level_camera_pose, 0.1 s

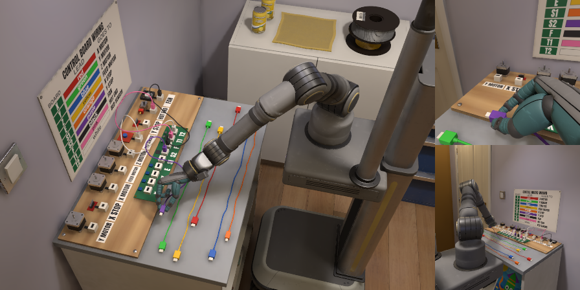R -154 1035 713, -26 69 -67, -96 -9 28, 3, tips 14 27 105, 14 47 106, 5 37 53. Base. Camera 1960, 0 74 68, 100 0 0
R461759428474569433404491528003t500500500i500500500m500500500 B500500500

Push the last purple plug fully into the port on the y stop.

R460746435476577441403479512000t500514496i502487495m500500499
